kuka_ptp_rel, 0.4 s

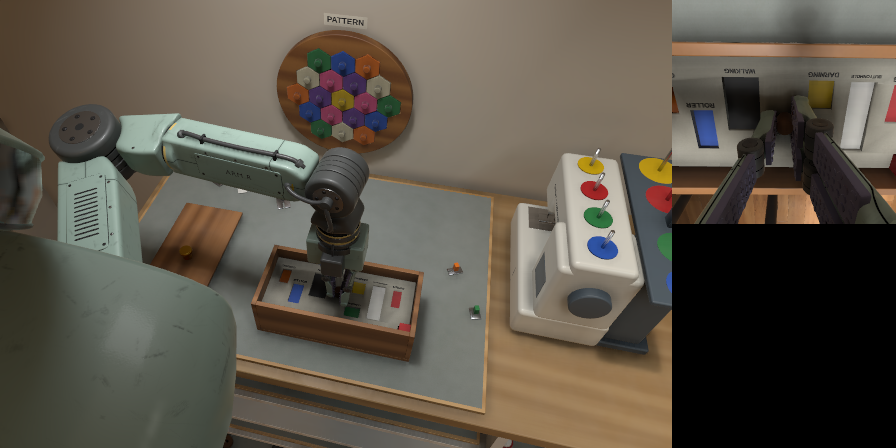R joints -38 97 80 134 -102 -92 82, 519 -173 90, 0 -1 -100, 1 -100 1, 12. Torso joints 605. Base. Camera 70 -277 788, 64 15 -76, 23 -97 0

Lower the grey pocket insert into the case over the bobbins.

PTP_REL {A1 -0.04, A2 -0.04, A3 0.10, A4 0.11, A5 0.26, A6 0.11, A7 -0.07}
GRIP(0.0)
